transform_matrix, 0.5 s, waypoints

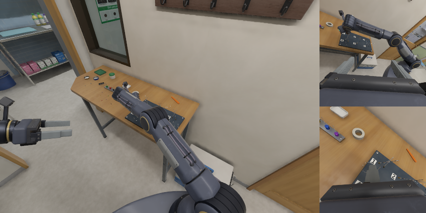R 760 -39 939, 51 -40 -76, -19 -92 35, 0. L 405 231 1181, 20 -87 -45, -80 -41 44, 110. Camera 52 -19 1558, 69 -19 -70, -26 -97 0
right matrix: 0.838 -0.190 0.511 0.760 0.037 -0.916 -0.400 -0.039 0.544 0.354 -0.761 0.939; gripper: 0.000
left matrix: 0.565 -0.800 0.200 0.405 -0.272 -0.409 -0.871 0.231 0.779 0.438 -0.449 1.181; gripper: 0.110

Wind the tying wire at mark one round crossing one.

right matrix: 0.877 -0.236 0.419 0.720 -0.142 -0.959 -0.243 -0.087 0.459 0.154 -0.875 0.938
left matrix: 0.564 -0.801 0.200 0.405 -0.273 -0.410 -0.870 0.231 0.779 0.437 -0.450 1.181
